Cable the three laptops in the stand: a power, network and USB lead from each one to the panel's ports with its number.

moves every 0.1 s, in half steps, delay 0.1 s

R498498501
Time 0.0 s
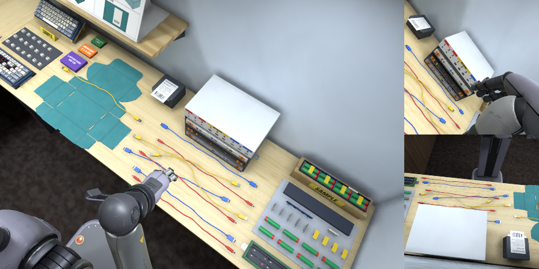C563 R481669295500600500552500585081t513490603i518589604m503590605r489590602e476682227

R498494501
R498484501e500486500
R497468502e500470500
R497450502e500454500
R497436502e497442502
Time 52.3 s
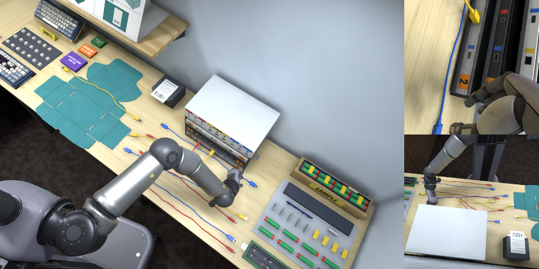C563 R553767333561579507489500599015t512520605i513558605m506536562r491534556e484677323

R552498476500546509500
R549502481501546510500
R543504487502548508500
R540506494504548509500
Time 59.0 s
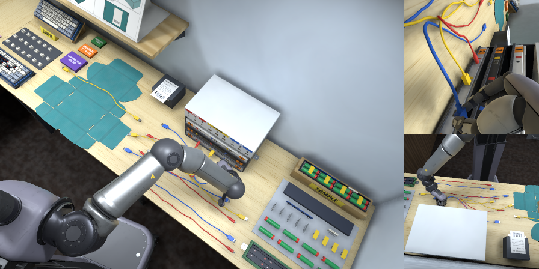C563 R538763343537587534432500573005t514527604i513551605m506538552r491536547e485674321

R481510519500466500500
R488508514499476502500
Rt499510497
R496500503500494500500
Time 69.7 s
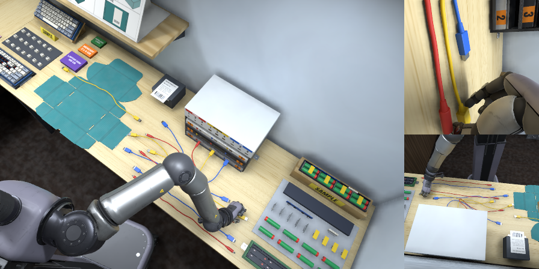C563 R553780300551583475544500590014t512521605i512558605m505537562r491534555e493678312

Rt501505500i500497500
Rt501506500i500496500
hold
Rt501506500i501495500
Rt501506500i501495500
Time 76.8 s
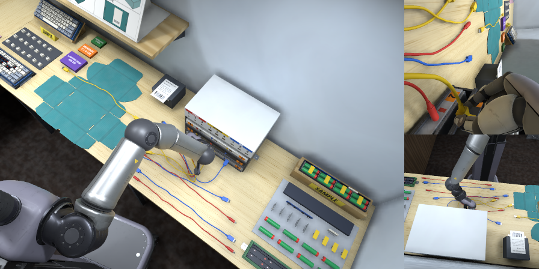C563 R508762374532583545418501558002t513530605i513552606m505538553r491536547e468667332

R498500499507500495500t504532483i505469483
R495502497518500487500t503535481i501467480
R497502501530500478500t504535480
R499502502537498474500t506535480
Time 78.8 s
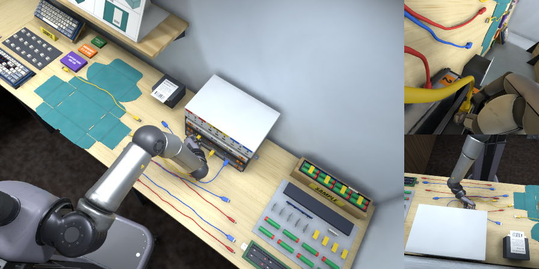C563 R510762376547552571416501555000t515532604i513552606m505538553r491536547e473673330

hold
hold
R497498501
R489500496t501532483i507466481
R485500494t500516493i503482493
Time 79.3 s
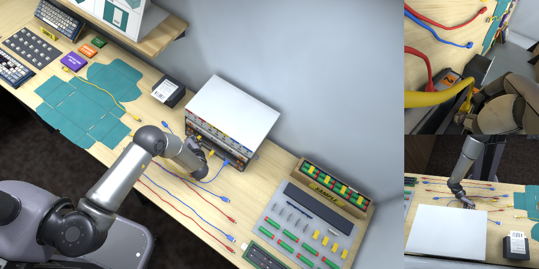C563 R510763376548552571417501555000t515532604i513552606m505538553r491536547e473673330

Rt501500500i500501500
Rt501499500i500502500
R489498494t501499499i500504500
Rt501498499i500504500
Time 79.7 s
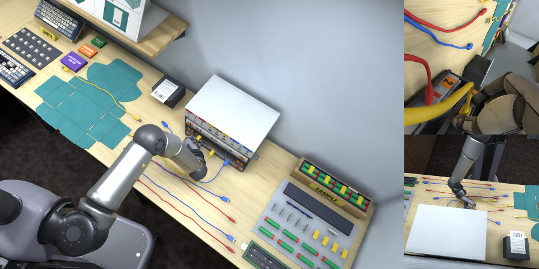C563 R509763376548552571417501555004t514528605i513553606m505538553r491536547e472673331

Rt500495499i500505500m500499502r500499502
Rt499494500i500501500m500499505r500498505
Rm500498506r500498506
R498496499t499498500m500499506r500499505
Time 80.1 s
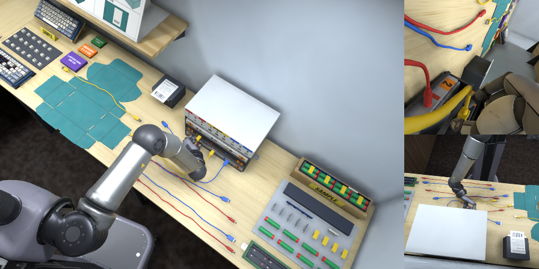C563 R508763375548552571417501555011t514524604i513557606m505537555r491535549e472673331

R497490496t499500500m500500504r500500504
R495480493t499501500m500501503
R490472490m500500502r500500502
R486464483m500500502
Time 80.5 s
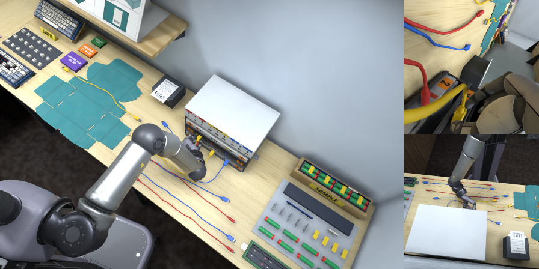C563 R508761375548552571417501555011t513522605i513556606m505536561r491534555e472672331

R482458479
R481458476
R481460476
R485468482
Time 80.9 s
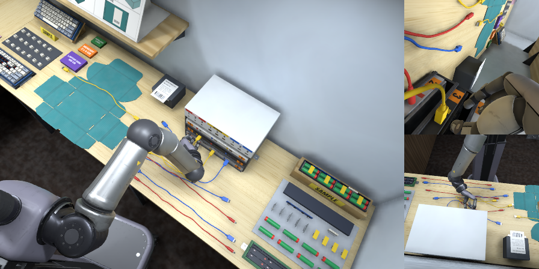C563 R506755371548552571417501555011t513523605i513556606m505536563r492534555e470665330

hold
R496490495
hold
hold
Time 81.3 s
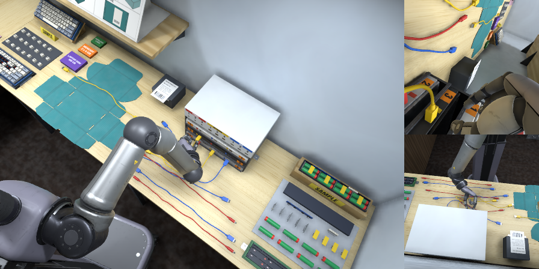C563 R504752370548552571417501555011t513523605i513556606m505536563r492534555e469662330

hold
Rt499499500i499502500
Rt499491501i499511501
Rt499479501i499522501
Rt500471500i500528499
Rt501474498i501523497
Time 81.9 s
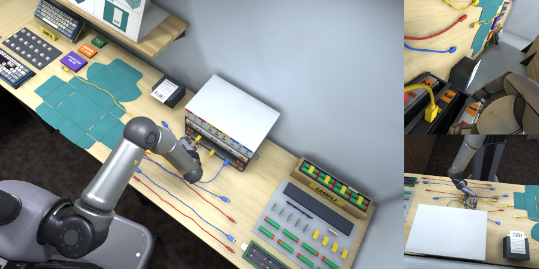C563 R504752370548552571417501555023t512515606i512566607m505536563r492534555e469661330

hold
hold
hold
hold
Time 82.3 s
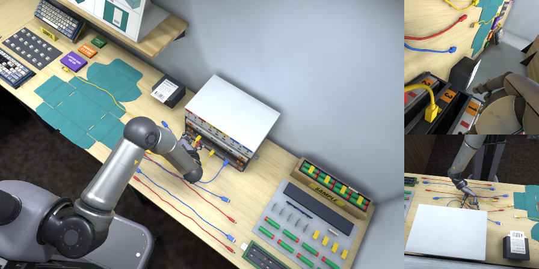C563 R504752370548552571417501555059t513490603i513588604m505536563r492534555e469661330

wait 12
R506504485497510501500t500509500i500493500
R515508469495520504500t500514496i500488494
R527512451492530507500t500516490i500488492
R534514439491538509500t500513487i500488487
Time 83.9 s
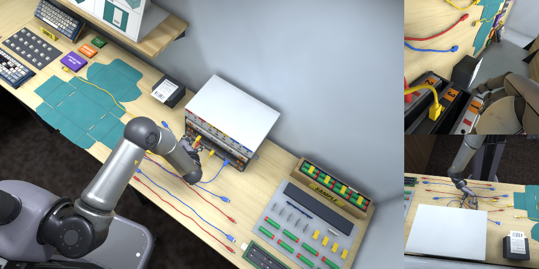C563 R506752368550553568419501559049t513497604i513580605m505536563r492534555e469661330

R538516430490542510500t500511490i500490491
R541516425490546510500t501511495i501489495
R541514425490546510500t501510498i501490498
R542514423492546511500t501505499i501495499
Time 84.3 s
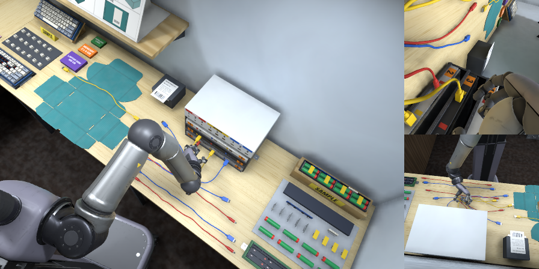C563 R511755358560559555432501574028t513511592i513567592m505536563r492534555e473660327

R542512423493546512500i500495500
R543512421492546514500i500496500
R543512421492546514500
R543512421494546515500t500502500
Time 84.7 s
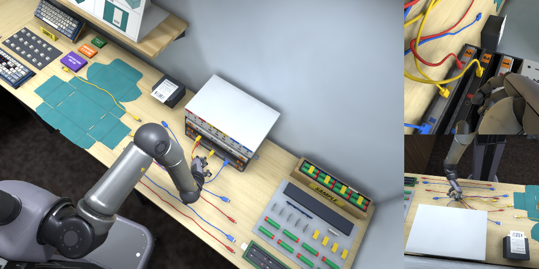C563 R520758343568566532457500590017t514518590i514559592m505536563r492534555e477659324

R543512421497546514500t500504500i500499500
R543512421497546514500t499501500i500498500
R543514421497546514500t500507498i501492497m500500498r500500499
R544514424499546515500t500502499i500497499m500501500r501500500
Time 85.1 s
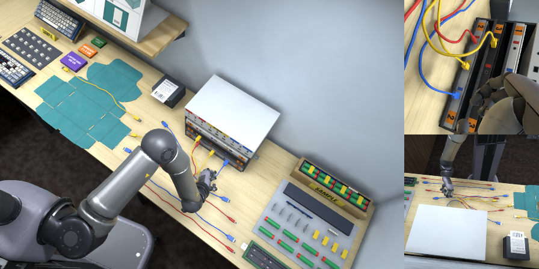C563 R527760330568572514479500598014t514520590i514557591m505536563r492534555e482659320

R543516425500548513500t501509498i501493497m500500498r500500498
R542518427501546514500t500499501i499505502m500500501r500500501
R539520428501546514500
R539522428503546515500r500500501
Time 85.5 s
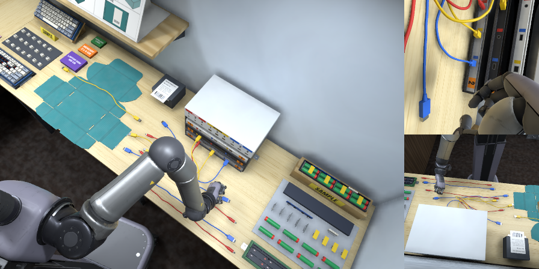C563 R535764316562579494509500600005t514526589i515551590m506536561r492534554e487660315

R538526430504546514500
R537530432504546514500
R535534437505546512500
R532534442507544513500
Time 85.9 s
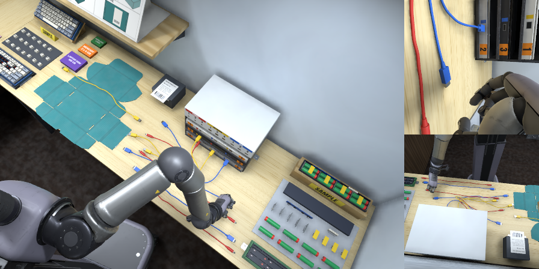C563 R542769303551584481535500594011t514523590i514557592m506536562r492534555e493662309

R525532454506536510500
R519526465505528507500
R512516479503518504500
hold
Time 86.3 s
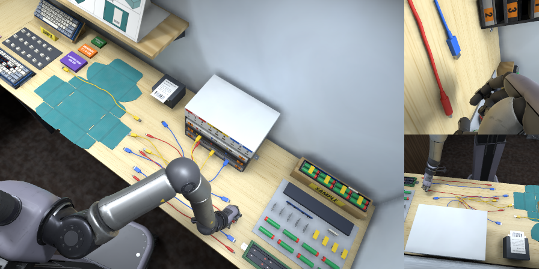C563 R546774295541587474554500584011t514522590i514557592m506536562r492534555e497666303

hold
hold
R495502502496500495500
R492506507491500488500
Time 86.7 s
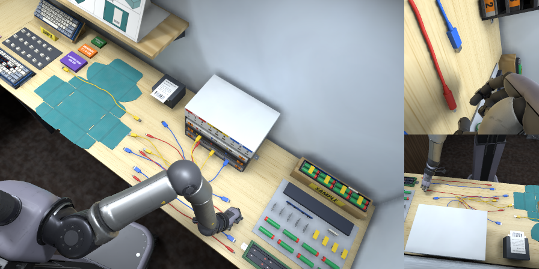C563 R547775293539588472558500581011t514522590i514557592m506536562r492534555e497667303

R489508512485500478500
R487510516480500473500
R488512514480500473500
R488512509482500474500
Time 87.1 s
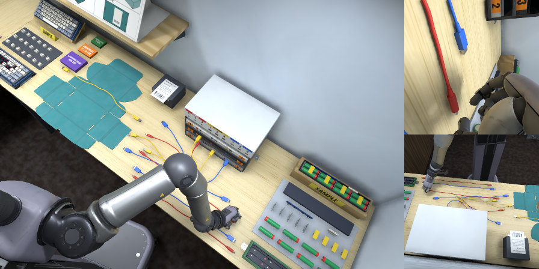C563 R546777295547582466559500581011t514522590i514557592m506536562r492534555e494671310

R492512507486500479500
R493512505490500485500
R494514503
R496516503
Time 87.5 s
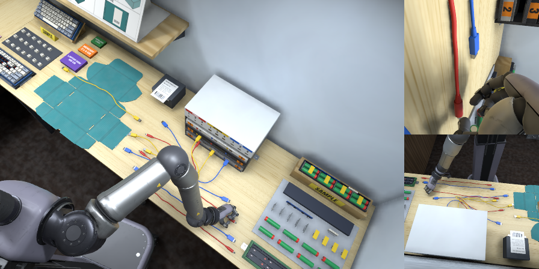C563 R545779296556572459559500581011t514522590i514557592m506536562r492534555e489678318

R496518503
R497518501
R497514501
hold
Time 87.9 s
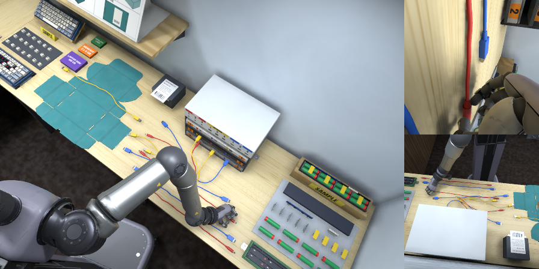C563 R545782296557571458559500581011t514522590i514557592m506536562r492534555e488682319

hold
hold
Rt501504500i501496500
R498502499i501495500
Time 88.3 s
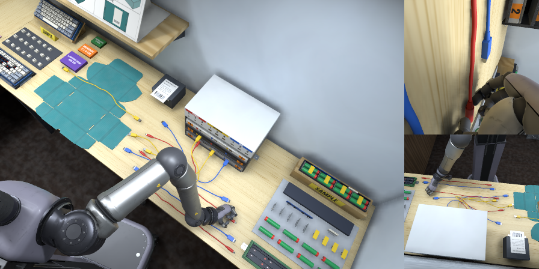C563 R545782296558570458559500581011t514523590i514557591m506536562r492534555e488683318

hold
Rt501503500i501495500
Ri500495500
hold
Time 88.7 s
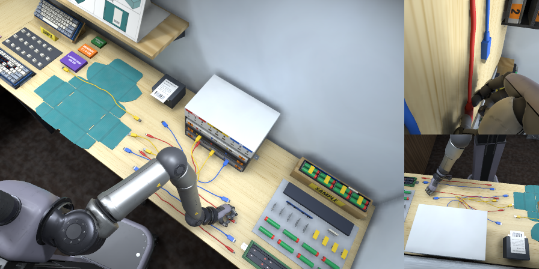C563 R545782296558570459559500581006t514526590i515553592m506536562r492534555e488682318

Rt500497500i501495500
Ri501495500
Ri501495500
Ri501495500
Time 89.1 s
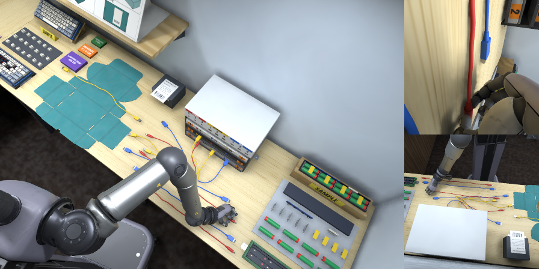C563 R545782297558570459559500581006t514525590i515551592m506536562r492534555e488682318

Ri501495500
Ri501495500
Ri500495499
Ri500495499
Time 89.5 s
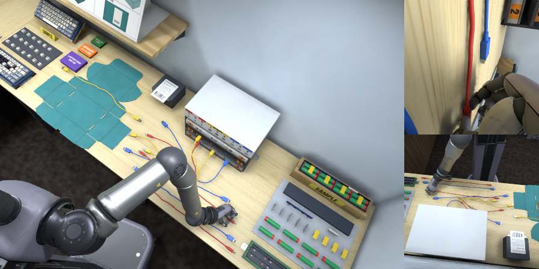C563 R545782297558570459559499581005t514524590i516548592m506536562r492534555e488682318

Rt501505499i501496498m500500499r500500499
Rt501510497i502492495m500500497r500500497
Rt501513494i502489492
R496504498i502489493m500500497
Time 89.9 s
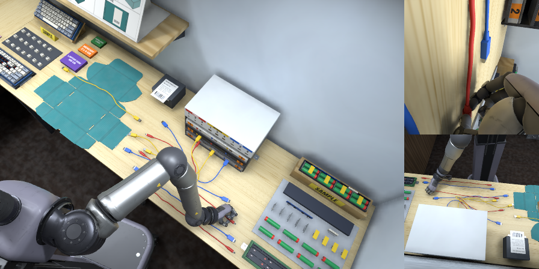C563 R545782296558570459559500581002t515526590i516546591m506536561r492534554e488682318

Rt501512494i501488493m500500497r500500498
R496496498t502512495r500500498
R496486498m500500497r500500498
R498472499t502512494r500500498
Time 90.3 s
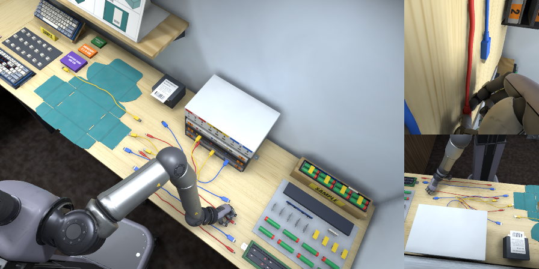C563 R545782296557571458559500581002t514526590i516545592m506536557r492534551e488682318

R497458505498498499500t501509496i502491495m500500497r500500498
R492450514500488500500t501505498i501494497r500500498
R488450523500474500500m500500498r500501498
R484454534500464500500m500501498
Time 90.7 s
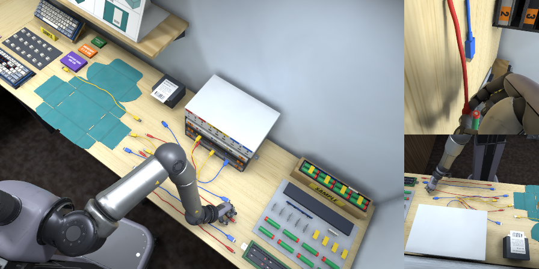C563 R545777297558570459557500582002t515526591i516545592m506536555r492534549e487677319

R479456543500456500500
R477458551500454500500
R475462555500452500500r500501499
R474466556500452500500
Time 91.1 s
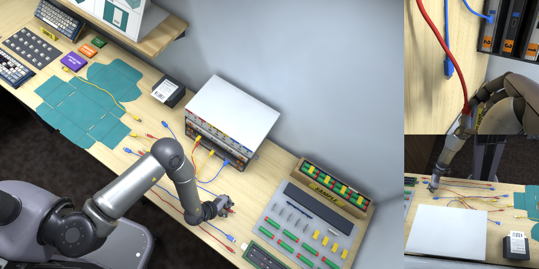C563 R542768305567571476534501594003t515526591i516545592m506537553r492535548e486671320

R475470559500452500500
R473474563500452500500
R472476564500452500500
R471480566500452500500
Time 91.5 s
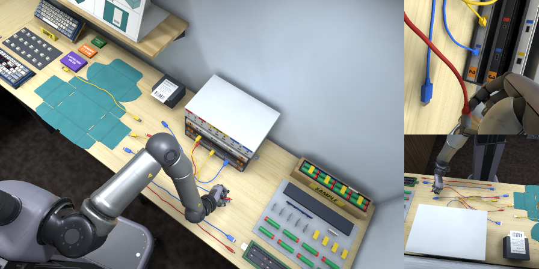C563 R538764316571571495506501600003t515526591i516545592m506537553r492536547e483667322

R471482566500450500500
R470484568500450500500
R470484568500452500500
R469486570500452500500
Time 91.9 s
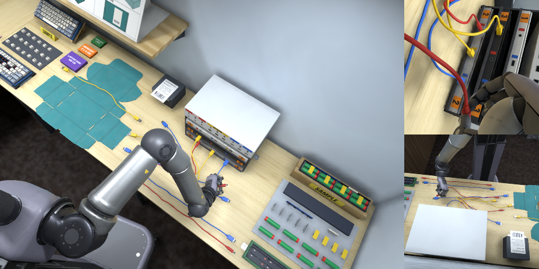C563 R533761328569571515478501598003t515526591i516545592m506537553r492536547e480666324

R471486571500452500500
R471486571502452501500
R471486571502452501500
R471486571500452500500
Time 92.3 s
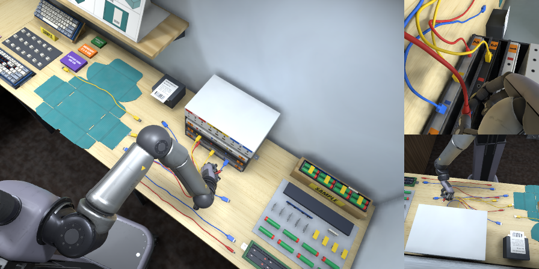C563 R528759341562571534452501588003t515526591i516545592m506537553r492536547e477665326

R470486568500452500500
R471484566500452500500
R473484563500454500500
R476486553500462500500
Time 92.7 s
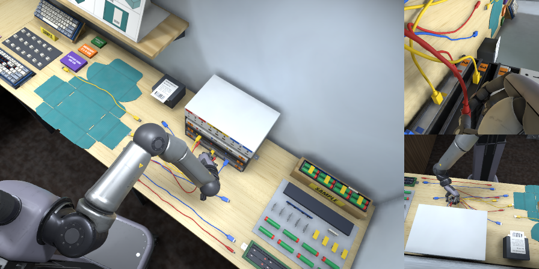C563 R523757353551571549430501571003t515526591i516545592m506537553r492536547e474666328

R480488541500470500500
R487492525500482500500
R493494512500490500500
hold
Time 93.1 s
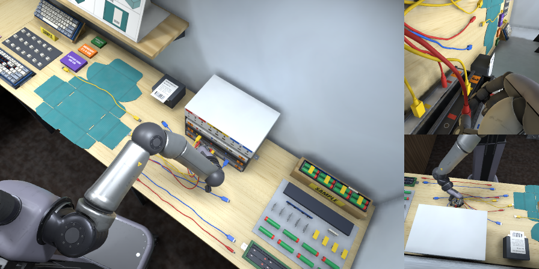C563 R520755359542571557419501559003t515526591i516545592m506537553r492536547e473667329

hold
hold
R501522507
R502544513
R504554518
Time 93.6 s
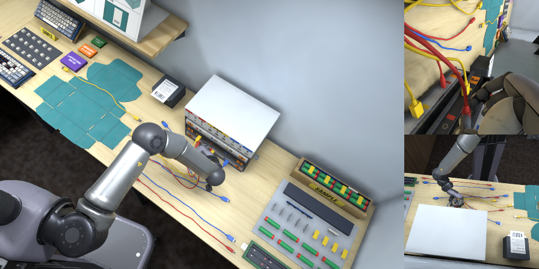C563 R520756360541571557418501558003t515526591i516545592m506537553r492536547e473668329

R507548517
R507530517
R507514515
R505504512
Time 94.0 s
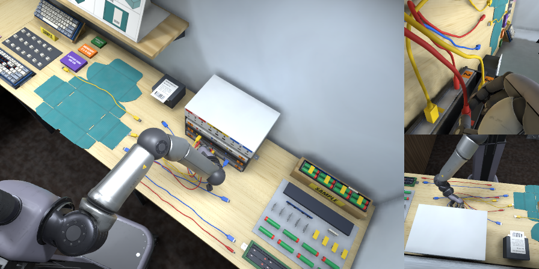C563 R522764363541571557418501558003t515526591i516545592m506537553r492536547e475675329

hold
hold
hold
hold
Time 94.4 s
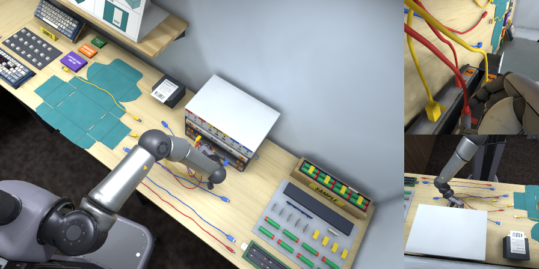C563 R522765365541571557418501558003t515526591i516545592m506537553r492536547e476677329

R500494500t501509495i502491494
R503494504t501513493i502488492
R504494505
R503496506t501515493i503486492
R502496505
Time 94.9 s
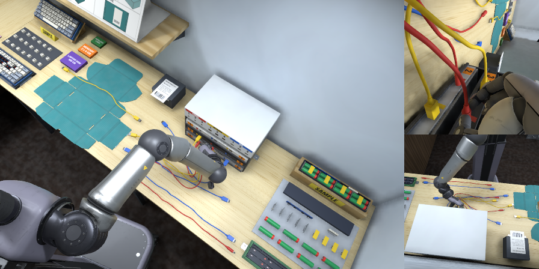C563 R523764365541571557418501558003t515526591i516545592m506537553r492536547e476677329

R502496505
R502498505t502516491i503485489
R503498506t503519489i504483487
Rt503521487i504481484
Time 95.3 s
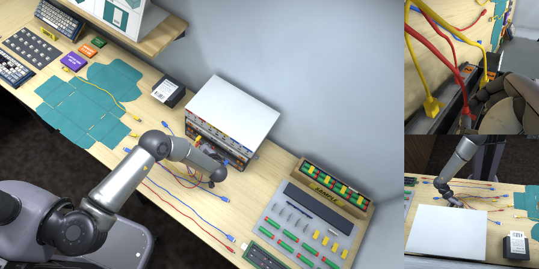C563 R523764366541571557418501558002t514526591i516545593m506537553r492536547e476677329

Rt503524485i505479482
Rt504526482i506478479
Rt504528480i506476477
Ri506476476
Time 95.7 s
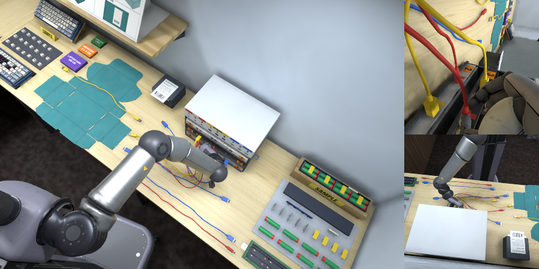C563 R524764366541571557418501558002t514526591i516545593m506537553r492536547e476677329

hold
hold
hold
R501498507500502500500
hold
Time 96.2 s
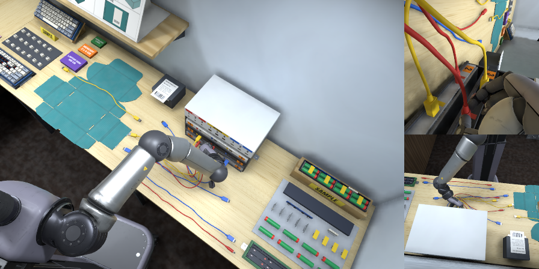C563 R524764366541571557418501558002t514527591i516545593m506537553r492536547e476677329

R501500510
R503500511
R505500512
R505500512500496500500
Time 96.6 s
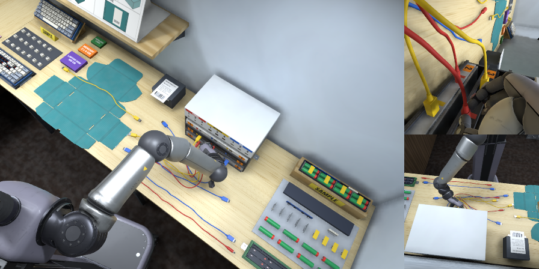C563 R524764366541571557419501559002t514527591i516545593m506537553r492536547e476677329

R507500513
R508500514501494498500
R508500514501494498500
R510502515500494500500
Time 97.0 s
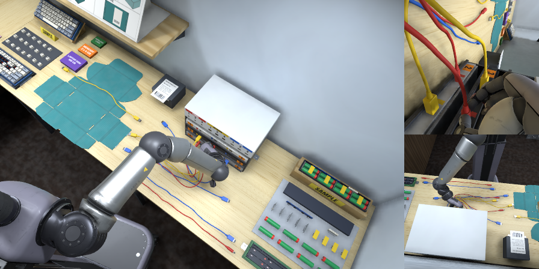C563 R524764367540571557418500557002t514527591i516545593m506537553r492536547e477678328

R508502514500496500500
hold
hold
hold
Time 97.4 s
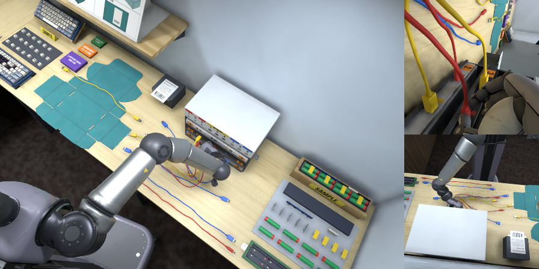C563 R525764367539571558417501555002t515527591i516545593m506537553r492536547e477679328

hold
hold
R506502510
R507504513
hold
